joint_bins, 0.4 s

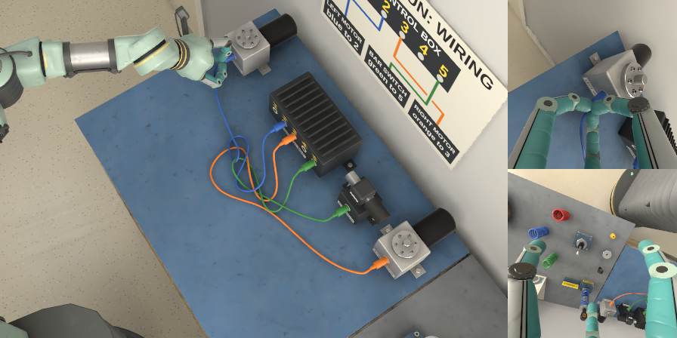R joints 127 46 -94 90 -122 147 79, 450 -285 283, 0 0 -100, 0 100 0, 142, tips 0 -82 147, 71 41 147, -71 41 147. L joints 99 68 -105 83 -123 56 20, 630 540 40, 64 13 -76, 75 14 65, 1, tips 0 6 130, 8 -4 134, -9 -5 133. Torso joints 209. Base. Camera 403 -162 1256, 14 34 -93, 92 -39 0

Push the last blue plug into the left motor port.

129 129 128 129 128 128 129 255 128 128 128 128 128 128 128 128 128 129 131 128 133 125 129 130 0 128 127 127 128 128 128 128 128 128 128 128 128 128
